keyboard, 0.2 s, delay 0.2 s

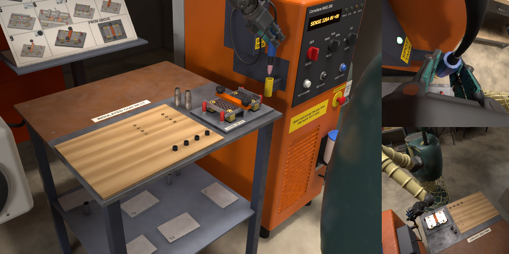R 296 398 1276, 61 71 35, 50 0 -87, 31. Camera 646, 0 52 86, 100 1 0

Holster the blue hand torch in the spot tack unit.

> f20 s1 x31
